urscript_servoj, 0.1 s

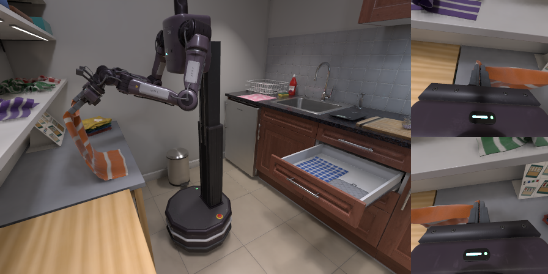R joints 13 22 -23 106 -4 -61 37, 632 -168 1140, 80 2 -60, -1 -100 -4, 2. L joints 15 13 -29 104 16 -63 18, 632 115 1141, 80 -2 -60, 0 -100 3, 2. Torso joints 939. Base. Camera 520 1111 1356, -43 -81 -39, -88 48 -2
servoj([0.2350, 0.3904, -0.3960, 1.8555, -0.0736, -1.0664, 0.6492]) # right
rq_move(250) # right
servoj([0.2609, 0.2323, -0.5088, 1.8101, 0.2742, -1.0972, 0.3148]) # left
rq_move(250) # left
set_torso([0.939])
set_base([0.000, 0.000, 0.0000])

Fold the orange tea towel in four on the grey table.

servoj([0.2675, 0.4039, -0.4603, 1.7552, 0.0045, -0.9585, 0.6354]) # right
rq_move(255) # right
servoj([0.2749, 0.2153, -0.5100, 1.7063, 0.2661, -0.9812, 0.3253]) # left
rq_move(254) # left
